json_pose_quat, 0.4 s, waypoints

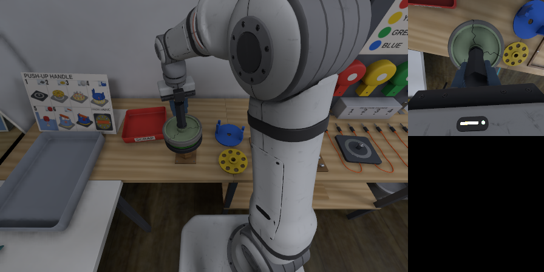R 479 234 295, 0 0 -100, 30 -95 0, 32. Base. Camera 0 150 742, 63 0 -78, -1 -100 0
{"arm": {"position": [0.479, 0.234, 0.295], "rotation": [0.001, -0.989, -0.150, 0.000], "gripper": 0.032}, "base": [0.000, 0.000, 0.000]}

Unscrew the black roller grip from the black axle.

{"arm": {"position": [0.478, 0.234, 0.295], "rotation": [0.001, -0.989, -0.151, 0.000], "gripper": 0.045}}
